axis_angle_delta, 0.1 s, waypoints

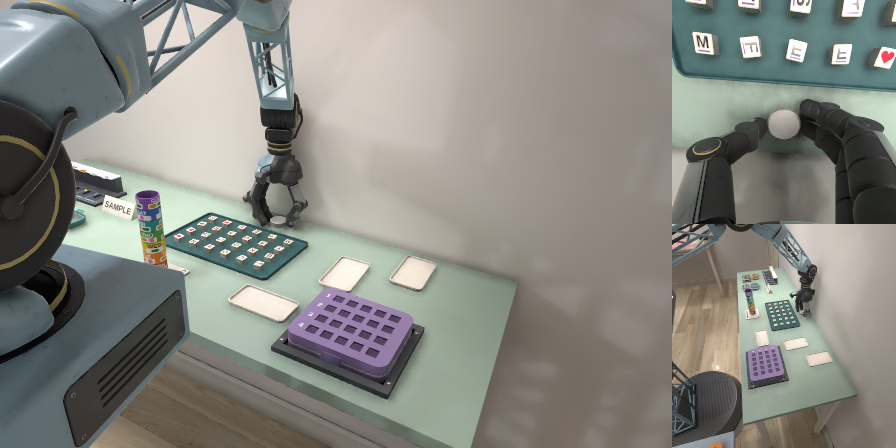R 870 79 24, 0 0 -100, 16 99 0, 40, tips 0 -33 176, 30 28 178, 0 31 178, -30 124 157. Camera -148 -350 552, 87 23 -44, 29 -96 6

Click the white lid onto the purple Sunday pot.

position: -0.1 0.0 -0.3; rotation: -0.79 0.57 0.22 0.4; gripper: 2.4; thumb: 0.0 0.4 0.0; index: 0.0 -0.9 0.0; middle: 0.0 -0.3 0.0; ring: 0.0 0.0 0.0
